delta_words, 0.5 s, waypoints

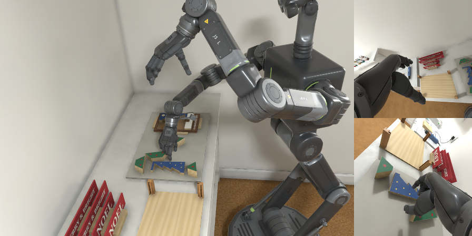R -109 968 1118, 0 100 1, -34 1 -94, 36, tips 16 12 124, 15 81 125, 6 44 74, -10 40 66, -22 39 59. L -60 421 855, 0 100 0, 98 0 20, 96, tips 15 12 123, 21 -106 124, 4 -106 125, -13 -107 122, -28 -104 102. Base. Camera 1040, -5 56 83, 100 9 0

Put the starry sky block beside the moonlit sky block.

R right 3 down 6 near 31 ccw 13 open 1t500500500i500500500m500500500r500500499l500500500 L right 1 near 1 tipaway 0
